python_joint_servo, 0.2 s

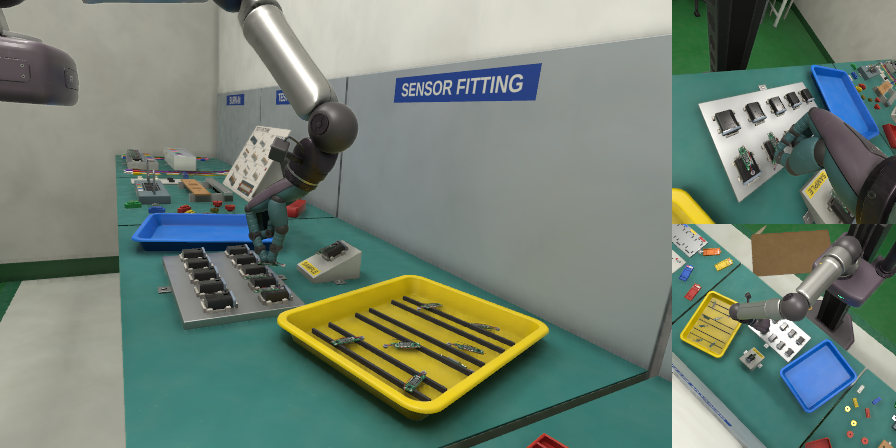R joints -4 81 -44 83 -118 -77 -6, 430 -151 875, 0 -12 -99, -56 82 -10, 0, tips 15 38 124, 17 53 125, 6 44 66, -10 42 59, -21 41 53. Torso joints 863. Base. Camera 208 -797 1096, 46 86 -23, 89 -46 7
arm.servo_j([-0.073, 1.422, -0.776, 1.444, -2.062, -1.352, -0.103])
arm.gripper.move(0.000)
arm.move_thumb(0.015, 0.038, 0.124)
arm.move_index(0.017, 0.053, 0.125)
arm.move_middle(0.006, 0.044, 0.066)
arm.move_ring(-0.010, 0.042, 0.059)
arm.move_little(-0.021, 0.041, 0.053)
torso.move(0.863)
base.move(0.000, 0.000, 0.000)

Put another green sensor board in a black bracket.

arm.servo_j([-0.252, 1.423, -0.789, 1.495, -2.183, -1.281, -0.235])
arm.move_thumb(0.016, 0.042, 0.123)
arm.move_index(0.017, 0.049, 0.124)
arm.move_ring(-0.011, 0.042, 0.058)
